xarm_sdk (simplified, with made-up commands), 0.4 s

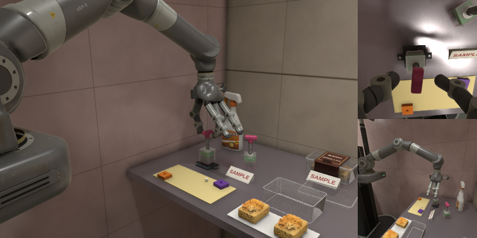R 762 -27 138, -2 -5 -100, -33 -94 5, 54, tips 0 -40 176, 30 124 158, 0 37 178, -30 124 157. Camera -133 -489 454, 81 53 -26, 54 -84 -2
arm.set_servo_cartesian([762.4, -26.5, 137.5, 176.9, 0.0, -19.4])
arm.set_gripper_position(300)
arm.move_thumb(0.0, -39.7, 176.1)
arm.move_index(30.3, 124.0, 157.6)
arm.move_middle(0.0, 37.3, 178.4)
arm.move_ring(-30.3, 124.2, 157.4)

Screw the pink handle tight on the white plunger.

arm.set_servo_cartesian([762.4, -26.8, 137.9, 176.8, 0.0, 25.9])
arm.set_gripper_position(301)
arm.move_thumb(0.0, -39.6, 176.2)
arm.move_index(30.3, 124.3, 157.9)
arm.move_middle(0.0, 37.2, 178.5)
arm.move_ring(-30.3, 123.8, 158.0)
